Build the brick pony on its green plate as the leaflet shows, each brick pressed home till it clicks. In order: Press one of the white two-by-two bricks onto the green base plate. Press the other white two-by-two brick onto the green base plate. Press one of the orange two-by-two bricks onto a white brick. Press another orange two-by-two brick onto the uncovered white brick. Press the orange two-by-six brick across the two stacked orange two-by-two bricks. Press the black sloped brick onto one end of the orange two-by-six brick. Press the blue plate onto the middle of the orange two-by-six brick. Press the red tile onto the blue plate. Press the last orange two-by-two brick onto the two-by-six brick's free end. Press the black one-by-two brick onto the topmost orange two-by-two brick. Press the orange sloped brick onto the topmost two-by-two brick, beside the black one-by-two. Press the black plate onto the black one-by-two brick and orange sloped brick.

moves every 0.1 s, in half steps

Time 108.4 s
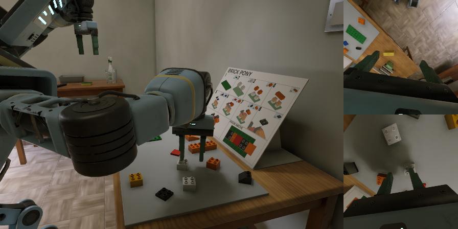C517 R518578388500600500401500514044e477531324 L412507492500600500423500564110e343484510

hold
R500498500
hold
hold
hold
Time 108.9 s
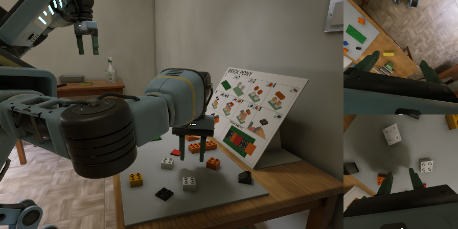C517 R518578388500600500401500514044e477532324 L412507492500600500423500564110e343484510

R482498505500504500500
R460496509500508500500
R444494512502510499500
R439496513500512500500
R447500510500510500500
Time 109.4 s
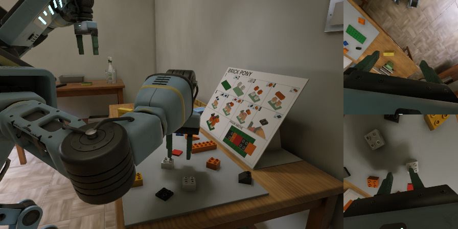C517 R507577391500600500402500521044e476543323 L412507492500600500423500564110e343484510

R462504508500506500500
R479506504501504502500
hold
hold
hold
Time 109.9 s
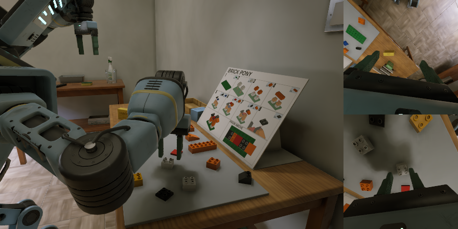C517 R502578391500600500403500525044e475547323 L412507492500600500423500564110e343484510

hold
R493508500500498500500e498496497
R487514499
R490518499
R496518500e497500499
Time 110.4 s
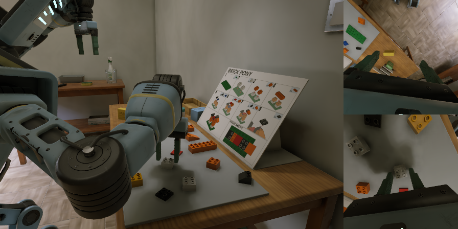C517 R500580391500600500403500524044e474548322 L412507492500600500423500564110e343484510

R500518500
R500516500
hold
R500504500
hold
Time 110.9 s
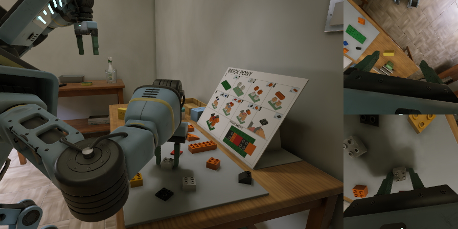C517 R500584391500600500403500524044e474548321 L412507492500600500423500564110e343484510

R500500500498498501475
hold
R500498500500500500500
R500500500
hold
hold
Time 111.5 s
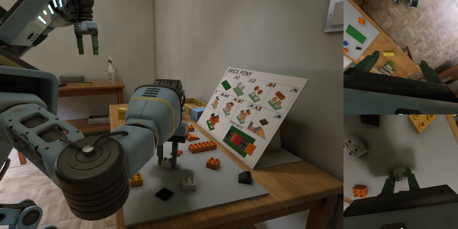C517 R500583391500600500403500523030e474548321 L412507492500600500423500564110e343484510

hold
hold
R500474500
R499452506500498500500
R492456532500490500500
R483472559500482500500e522364524
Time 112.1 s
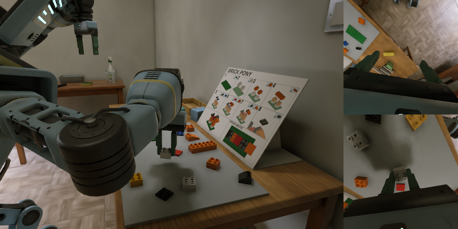C517 R499577394500600500402500520030e476538323 L412507492500600500423500564110e343484510

R479484578502476499500e520348549
R473498591502472499500e520366575
R472504597502470499500e519392592
R470508598501470502500e517420601
R470510601501470502500
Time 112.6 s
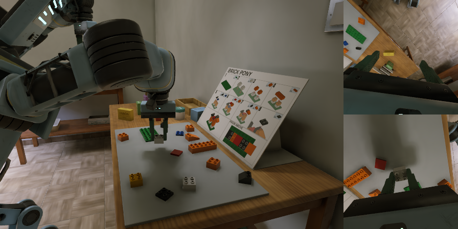C517 R492575417500600499400500495030e481505343 L412507492500600500423500564110e343484510

R470510601503470501500
R471510592503472501500
R475512583503474501500
R480512568503478501500
R485510550500484500500
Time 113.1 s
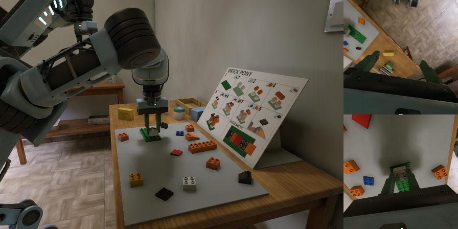C517 R484578442500600500405500469030e483497368 L412507492500600500423500564110e343484510

R491506527500492500500
R498502511
hold
hold
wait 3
R497510499
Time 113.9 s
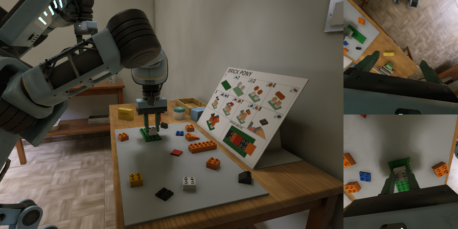C517 R483579444500600500406500467030e483497372 L412507492500600500423500564110e343484510

R494518499
R498514497
R504504495
R502502499
R499502506
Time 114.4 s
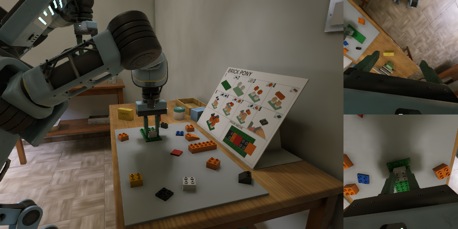C517 R483581444500600500406500467030e483498372 L412507492500600500423500564110e343484510

R494502506
R495500503
R498500497
R503504493
R502516496
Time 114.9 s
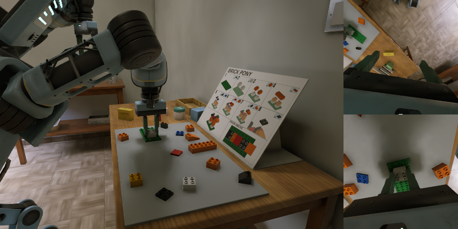C517 R483581444500600500406500467030e483498372 L412507492500600500423500564110e343484510

R501530502
R501530502
R501524502
R503510501
R502494499
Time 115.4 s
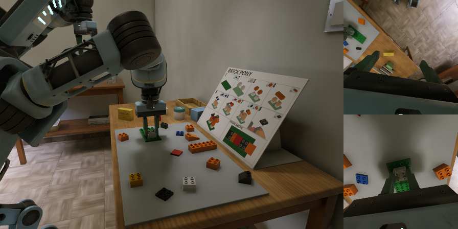C517 R483582444501600500406501467030e483498373 L412507492500600500423500564110e343484510

R501496502
R499502503
hold
hold
hold
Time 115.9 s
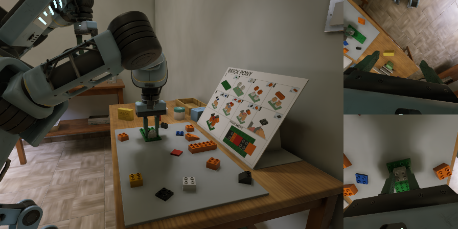C517 R483582444500600500406500467030e483498373 L412507492500600500423500564110e343484510

R502500499500500500514
hold
R500500500
hold
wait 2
R500476500
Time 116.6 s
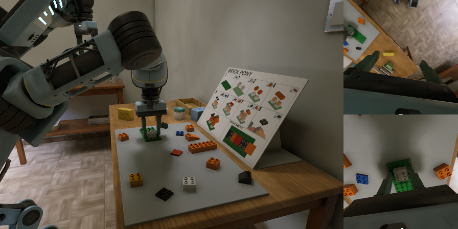C517 R483582444500600500406500467044e483498373 L412507492500600500423500564110e343484510

R503454493
R514456462500504500500
R527474428500510500500
R537488407501512502500
R540496400498512501500
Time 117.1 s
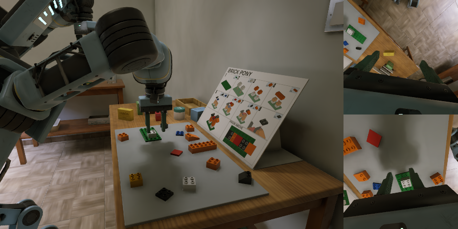C517 R489573428500600501404500474044e482499357 L412507492500600500423500564110e343484510

R541502397498512501500
R541504397500514500500
R540506396499514498500
R540506396497512499500
R539508398498512501500
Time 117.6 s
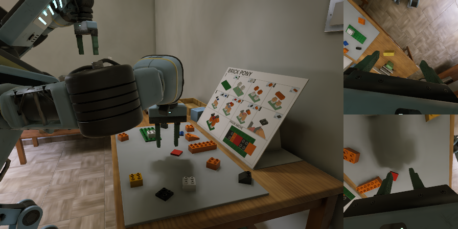C517 R499574403500600501401500484044e479519329 L412507492500600500423500564110e343484510

R540510400498512501500e476666449
R540512400497514499500e469648467
R539512398497514499500e463600472
R536510401496512500500e463552469
R533506412497512499500e468518468
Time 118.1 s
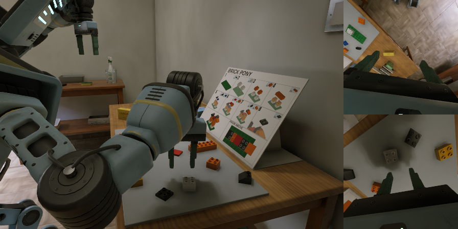C517 R511577375499600501400499497044e470552318 L412507492500600500423500564110e343484510

R528506429497510499500e475502473
R520506449497506499500e483498480
R511502474e492498491
Re498498497
hold
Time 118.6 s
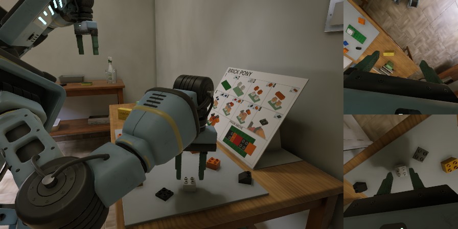C517 R515578366500600500400500501044e466553314 L412507492500600500423500564110e343484510

hold
hold
R501514502e498494497
R501526502500502500500e492494491
R500526500e493498493
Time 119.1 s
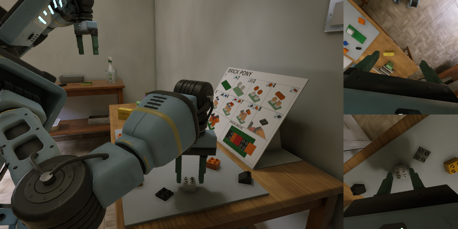C517 R515581366500600500400500502044e466552313 L412507492500600500423500564110e343484510

R500520500e495504496
Re499500498
hold
hold
R500500500500500500475
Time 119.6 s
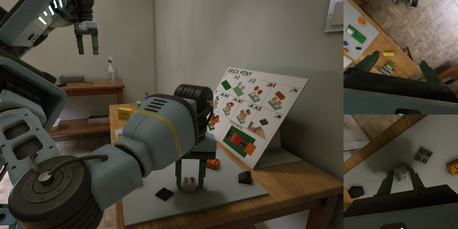C517 R515583366500600500400500502044e465552312 L412507492500600500423500564110e343484510

hold
hold
hold
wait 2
R500474500e504482500
R499452506e511470502
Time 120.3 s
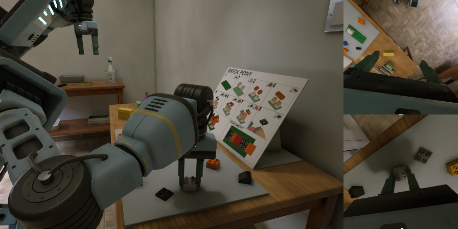C517 R515581366500600500400500502030e465550312 L412507492500600500423500564110e343484510

R487450535500496500500
R474462567500492500500
R468468587500490500500
R464474595500490500500
R462478596500490500500
